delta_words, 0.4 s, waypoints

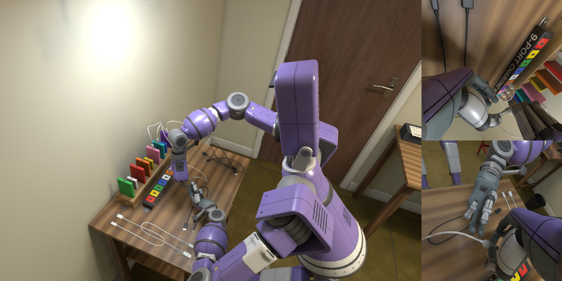R -54 928 767, -6 95 32, 19 32 -93, 0, tips 18 36 106, 19 57 108, 7 45 63, -10 43 56. L -8 933 745, -41 -36 84, 15 -93 -33, 21, tips 15 -29 124, 24 -65 125, 6 -65 125, -10 -40 66. Base. Camera 1049, 5 66 75, 100 -8 0

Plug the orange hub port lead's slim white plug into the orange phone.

R right 1t502512494i502488493m500500500r500500500 L left 23 up 7 away 15 tipaway 1 ccw 4 tipleft 4 open 1t500499501i500501500m500500500r500500500 B500500500
